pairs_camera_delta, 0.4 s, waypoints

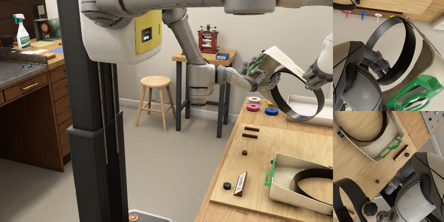R 421 -94 955, -15 26 95, -43 85 -30, 21, tips 14 25 134, 17 76 136, 7 47 80, -11 43 71. L 338 -145 1105, 82 -56 12, -56 -77 29, 66, tips 12 -9 134, 26 -90 135, 7 -92 135, -11 -47 60. Base. Camera 1466, 0 -91 -40

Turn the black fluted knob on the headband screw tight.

R: position x=+14 y=-11 z=+3 rotation rx=-1.2 ry=-25.7 rz=-50.2 grip=-1 thumb thumb_x=+0 thumb_y=+0 thumb_z=+1 index index_x=+0 index_y=+1 index_z=+0 middle middle_x=+0 middle_y=+0 middle_z=+0 ring ring_x=+0 ring_y=+0 ring_z=-1 | L: position x=+0 y=-1 z=+0 rotation rx=+0.0 ry=+0.0 rz=-0.1 grip=-15 thumb thumb_x=+8 thumb_y=-48 thumb_z=-11 index index_x=-3 index_y=+26 index_z=-5 middle middle_x=-1 middle_y=+24 middle_z=-5 ring ring_x=+0 ring_y=+0 ring_z=+0
